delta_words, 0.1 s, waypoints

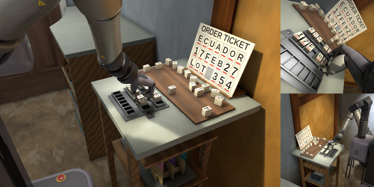R -1 426 602, 0 100 0, 90 0 44, 17, tips 12 18 105, 13 60 105, 5 37 56, -8 35 50. Base. Camera 1261, -1 55 83, 100 2 0

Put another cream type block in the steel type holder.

R right 20 up 30 away 10 tipaway 0 open 4t500497500i500502500m500500505r500499504 B500500500
